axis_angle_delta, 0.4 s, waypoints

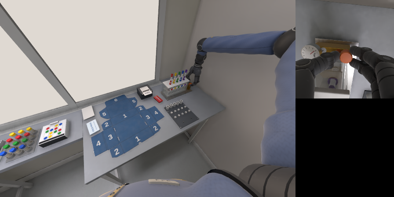R 875 -554 82, 1 2 -100, -94 -35 -2, 19, tips 0 -21 176, 15 20 178, -15 21 178. Base. Camera 138 -19 668, 70 -10 -71, -14 -99 0

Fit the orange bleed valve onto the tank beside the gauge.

position: 0.0 -0.1 -0.2; rotation: -0.25 0.94 0.22 0.1; gripper: 2.8; thumb: 0.0 -0.5 0.0; index: 0.0 0.5 0.0; middle: 0.0 0.5 0.0
base: 0.0 0.0 0.0
